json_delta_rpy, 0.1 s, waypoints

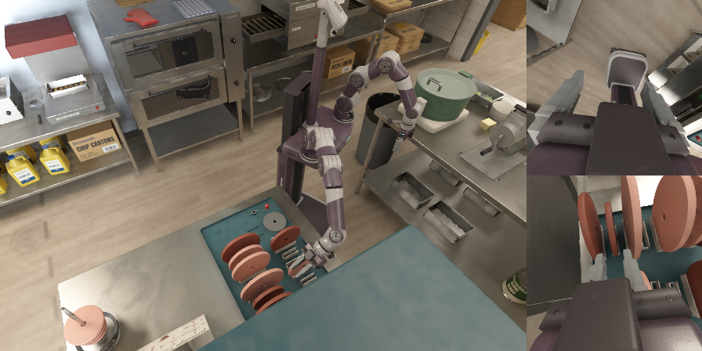R 309 -748 194, -35 -69 -64, -90 43 3, 30. L 398 186 229, 0 0 -100, 0 -100 0, 94. Base. Camera 520 -1282 1398, -38 55 -75, 82 57 0

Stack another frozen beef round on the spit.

{"right": {"position": {"x": -1.0, "y": -14.6, "z": -16.4}, "rotation": {"roll": -0.3, "pitch": -0.8, "yaw": 0.2}}, "left": {"position": {"x": -1.0, "y": -0.1, "z": 0.4}}}
